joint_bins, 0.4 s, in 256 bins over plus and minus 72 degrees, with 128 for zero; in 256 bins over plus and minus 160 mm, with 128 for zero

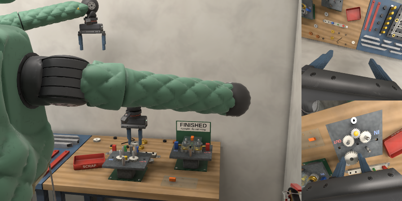R joints 68 61 -85 121 72 -83 61, 629 -293 143, 1 0 -100, 1 100 0, 37. L joints 102 18 -85 73 -82 101 -124, 900 -17 540, 0 0 -100, 0 100 0, 110. Torso joints 838. Base. Camera -767 -656 718, 95 19 -26, 19 -98 -3

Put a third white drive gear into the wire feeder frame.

128 128 128 128 128 128 128 63 128 128 128 128 128 128 128 255 128 128 128 128
